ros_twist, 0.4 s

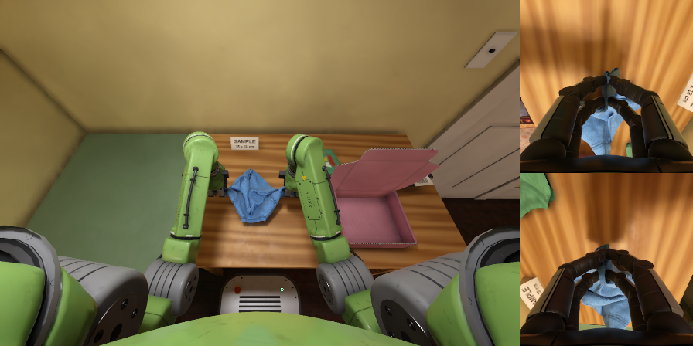R 433 -112 126, 10 0 -99, -99 6 -10, 0, tips 18 -5 147, 18 4 147, -18 4 147, -18 -12 147. L 436 145 127, 10 -1 -100, 100 0 10, 0, tips 19 10 147, 18 -6 148, -18 -8 148, -18 8 147. Base. Head 0 57. Camera 102 0 755, 54 0 -84, 0 -100 0

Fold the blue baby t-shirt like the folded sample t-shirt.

right_twist: {linear: {x: 0.072, y: -0.019, z: 0.108}, angular: {x: -0.01, y: -0.18, z: 0.11}}
right_gripper: {position: 0.000}
right_thumb: {thumb_x: 0.000, thumb_y: 0.000, thumb_z: 0.000}
right_index: {index_x: 0.000, index_y: 0.000, index_z: 0.000}
right_middle: {middle_x: 0.000, middle_y: 0.000, middle_z: 0.000}
right_ring: {ring_x: 0.000, ring_y: 0.000, ring_z: 0.000}
left_twist: {linear: {x: 0.066, y: 0.037, z: 0.105}, angular: {x: 0.02, y: -0.18, z: 0.00}}
left_gripper: {position: 0.000}
left_thumb: {thumb_x: 0.000, thumb_y: 0.000, thumb_z: 0.000}
left_index: {index_x: 0.000, index_y: 0.000, index_z: 0.000}
left_middle: {middle_x: 0.000, middle_y: 0.000, middle_z: 0.000}
left_ring: {ring_x: 0.000, ring_y: 0.000, ring_z: 0.000}
cmd_vel: {linear: {x: 0.000, y: 0.000}, angular: {z: 0.000}}
head: {pan: 0.00, tilt: 0.00}
